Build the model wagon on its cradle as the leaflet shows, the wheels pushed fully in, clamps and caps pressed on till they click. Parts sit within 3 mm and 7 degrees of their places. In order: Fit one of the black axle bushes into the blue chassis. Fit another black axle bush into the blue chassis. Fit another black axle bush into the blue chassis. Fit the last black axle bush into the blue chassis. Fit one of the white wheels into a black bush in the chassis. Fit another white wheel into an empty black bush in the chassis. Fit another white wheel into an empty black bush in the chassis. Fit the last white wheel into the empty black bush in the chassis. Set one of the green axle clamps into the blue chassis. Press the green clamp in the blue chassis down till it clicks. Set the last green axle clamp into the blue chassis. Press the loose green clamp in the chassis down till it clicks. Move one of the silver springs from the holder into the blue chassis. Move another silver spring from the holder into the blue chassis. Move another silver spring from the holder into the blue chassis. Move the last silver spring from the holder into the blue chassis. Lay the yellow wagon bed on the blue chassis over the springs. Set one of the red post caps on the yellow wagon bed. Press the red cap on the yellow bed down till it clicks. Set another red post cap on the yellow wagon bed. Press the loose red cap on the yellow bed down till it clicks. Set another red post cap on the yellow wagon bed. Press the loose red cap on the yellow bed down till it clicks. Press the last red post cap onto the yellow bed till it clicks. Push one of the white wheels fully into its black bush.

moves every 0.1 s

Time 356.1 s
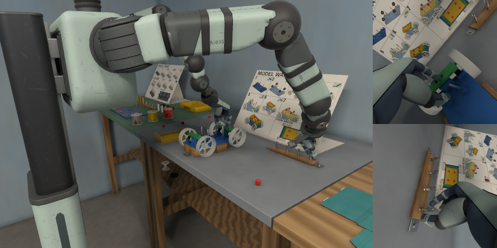C516 R599583439541591507495495600011t513523605i513556606m505537562r491533555e545488384 L534570488499600498415498447019t512483605i513439606m506463562r492466556e478469500

hold
L499500500
hold
L498500500
L498503500
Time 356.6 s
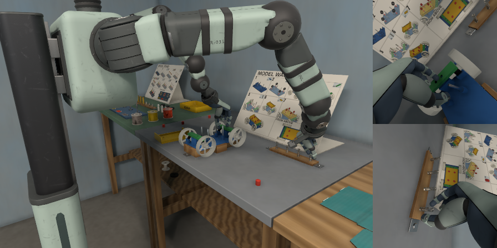C516 R599583440541591507495495600011t513523605i513556606m505537562r491533555e545488384 L534571488499600498415499447018t513482605i513439606m506463563r492466556e478469500

L498506500
L498508500
hold
hold
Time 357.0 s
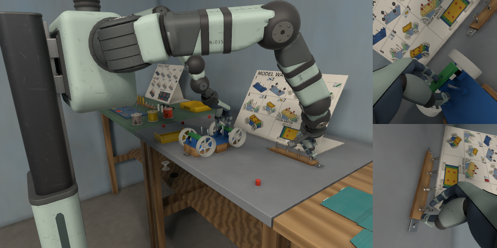C516 R599582439541591507495495600011t513523605i513556606m505537562r491533555e545488385 L534571488501600499416500446018t513482605i513440605m506463563r492466556e479470500

L497507499
Li500498501
hold
L499500500500500500500i500497501
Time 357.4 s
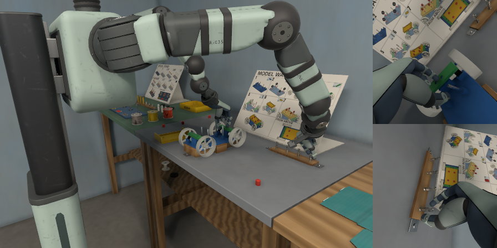C516 R599582439541591507495495600011t513523605i513556606m505537562r491533555e545488385 L534571488501600499416500446017t513482605i513440605m506463563r492466556e479470500

hold
Li500497500
L498500500i500498500
hold
L499499500500500500500
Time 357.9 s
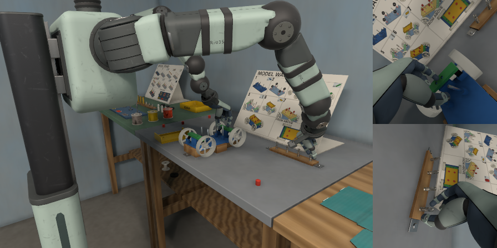C516 R599583439541591507495495600011t513523605i513556606m505537562r491533555e545488384 L534571488501600499416501446018t513482605i513439605m506463563r492466556e479469500

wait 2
Li500501500
Rt500501500i500499500
Rt500504500i500495500 Lt500504500i500497500
Rt500506500i501494500 Lt500507500i500493500
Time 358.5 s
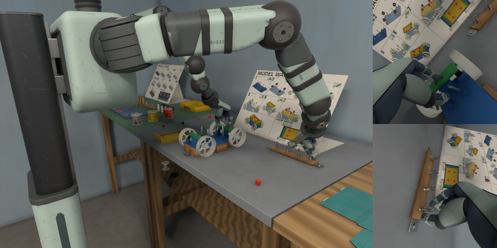C516 R599583440541591507495495600008t513525605i513554606m505537562r491533555e545488384 L535571488501600499416501446020t512484605i513437605m506463563r492466556e479469500

Ri501494500 Lt500510500i500490500
Rt500505500i501494500 Lt500512500i500489500
Rt500505500i501494500 Lt500512500i500489500
Rt500505500i501494500 Lt500512500i500489500
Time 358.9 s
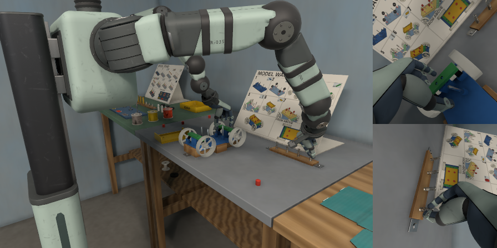C516 R599583440541591507495495600000t513530605i514548606m505537562r491533555e545488384 L535571488501600499416501446041t512497605i513424606m506463563r492466556e479469500

Rt500502499i500496499 Lt500512499i500489499
Rt500502499i500496498m500500499r500500499 Lt500511498i500490498
R499499500i500497498 Lt500508498i500493498
R499499500m500500498
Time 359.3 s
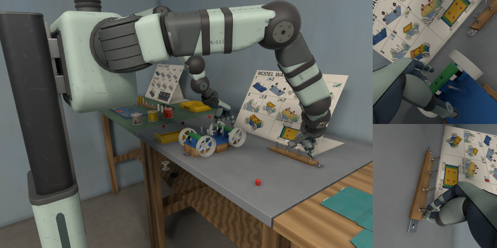C516 R599582440541591507495494600000t513529605i514546606m505537562r491533554e545488384 L535571489501600499416501446058t512509603i513412604m506463563r492466556e479469500

Ri500499499
hold
hold
hold
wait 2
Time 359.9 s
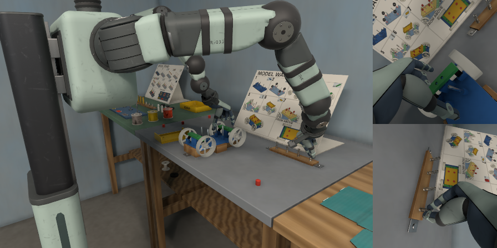C516 R599582440541591507495495600000t513529605i514546606m505537560r491533554e545487385 L535571488501600499416501446060t512510603i513411604m506463563r492466556e479469500

R499498500 L497498500499500502500
R499496500 L495495499498500503500
R498493500 L490491502499504502500
R498491500 L483487508500509501500
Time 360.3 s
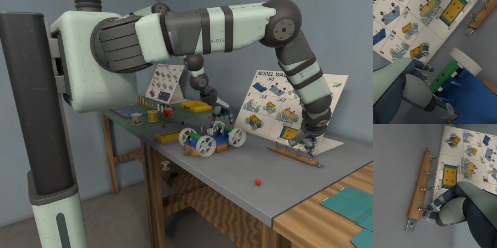C516 R600581440541591507495494600000t513528605i514545606m505537560r491533554e545486384 L532569489498600498413497450060t512510603i513411604m506463563r492466556e477467502

R498489500 L477486514500512501500
R498488500 L473487517500515500500
R498486500 L471489518500516500500
R498483500 L472490517500516500500
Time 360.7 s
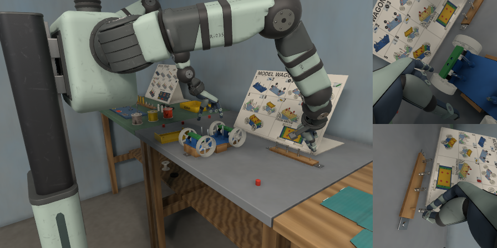C516 R599576440541591507495495600000t513528605i514545606m505537560r491533554e544482383 L521563497497600499404497471060t512510603i513411604m506463563r492466556e466459513

R490482503500497500500 L472490517500517500500e463493533
R476484508500491500500 L471490517500517500500e459496533
R463486513500487500500 L470491517500517500500
R455488516500484500500 L471491517500517500500
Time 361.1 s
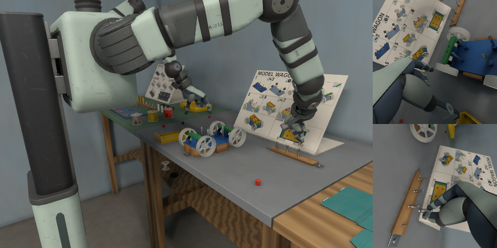C516 R588569444540591513481494598000t513528605i514545606m505537560r491533554e543475383 L509559505498600500400498497060t512510603i513411604m506463563r492466556e449456527

R452490516500483500500 L472492518500517500500
R451490516500482500500 L472493518500517500500
R452491516500482500500 L471493517500517500500
R452492516500482500500e496490510 L471493516500517500500
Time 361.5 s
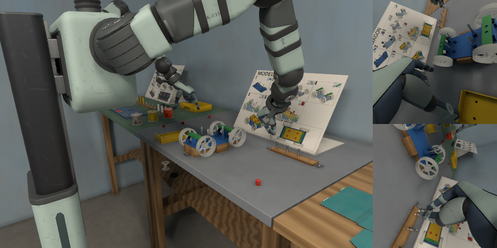C516 R567565453535591523455495589000t513528605i514545606m505537560r491533554e540467386 L497556513498600500403498522060t512510603i513411604m506463563r492466556e431456536

R452492516500482500500 L474495515500516501500
R452492516500483500500 L478496514501514501500
R452493516500483501500 L482499510501510500500e480505504
R452493516500482501500 L488501507500507500500
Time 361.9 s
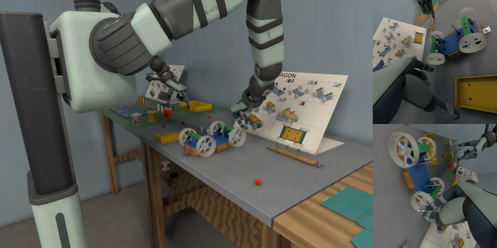C516 R546562461528591531433495574000t513528605i514545606m505537560r491533554e538462392 L489555518499600501408498540060t512510603i513411604m506463563r492466556e418457539

R452493516500482500500 L493501504500504500500
R453494516500482500500 L497500501
R456496514500484500500
R461497512501486501500
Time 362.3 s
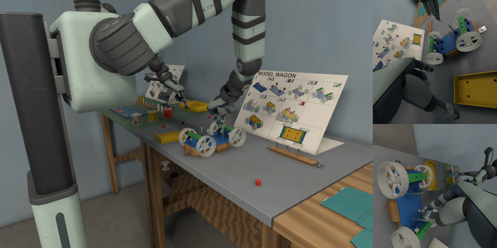C516 R526560470519591537416495555000t513528605i514545606m505537560r491533554e534459402 L488556519499600501409498542060t512510603i513411604m506463563r492466556e416458540

R470499510501489501500
R480502506500492500500
R489502503500496500500
R496500500
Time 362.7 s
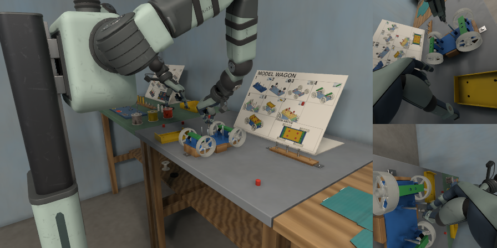C516 R519561473515591539411495546000t513528605i514545606m505537560r491533554e533459408 L488556519499600501409498542060t512510603i513411604m506463563r492466556e416458540

hold
hold
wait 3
R500500498 L500500498
hold
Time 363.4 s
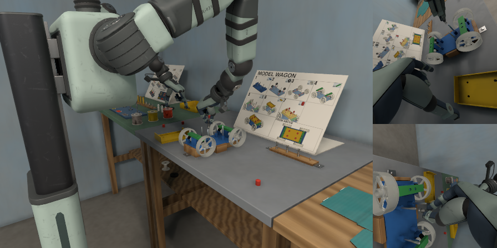C516 R519561473515591539412494546000t513528605i514545606m505537560r491533554e533459408 L488556519499600501409498542060t512510603i513411604m506463563r492466556e417458540

R500500499
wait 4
L500499499
hold
hold
hold
L499499499
hold
hold
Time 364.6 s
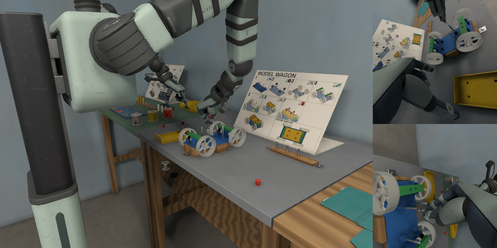C516 R519561473515591539412494546000t513528605i514545606m505537560r491533554e533459408 L488556519499600501409498542060t512510603i513411604m506463563r492466556e417458540

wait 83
R498502498500499498500
R496504498500499496500
hold
hold
